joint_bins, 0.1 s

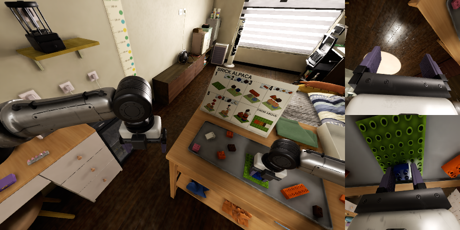R joints 104 68 -120 115 87 -73 76, 439 -371 30, 0 0 -100, -50 -87 0, 38. L joints 107 30 -86 110 108 -97 82, 442 78 252, 0 0 -100, 0 -100 0, 94. Torso joints 297. Base. Camera 242 0 573, 72 0 -69, 0 -100 0

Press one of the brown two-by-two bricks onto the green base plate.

130 128 130 128 131 124 126 123 128 128 128 128 128 128 128 255 128 128 128 128
